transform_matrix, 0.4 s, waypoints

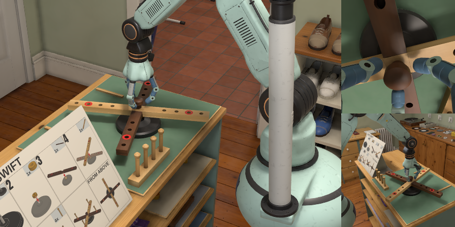R 472 -58 957, 1 0 -100, -91 42 -1, 43, tips 0 -30 147, 25 15 146, -25 15 147. Base. Camera -315 1208 1863, 39 -74 -54, -88 -48 2
matrix: -0.417 -0.909 0.014 0.472 -0.909 0.417 0.005 -0.058 -0.010 -0.011 -1.000 0.957; gripper: 0.043; thumb: 0.000 -0.030 0.147; index: 0.025 0.015 0.146; middle: -0.025 0.015 0.147
base: 0.000 0.000 0.000

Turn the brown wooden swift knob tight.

matrix: -0.380 -0.925 0.013 0.472 -0.925 0.380 0.005 -0.058 -0.010 -0.010 -1.000 0.957; gripper: 0.033; thumb: 0.000 -0.024 0.147; index: 0.022 0.012 0.146; middle: -0.021 0.012 0.147
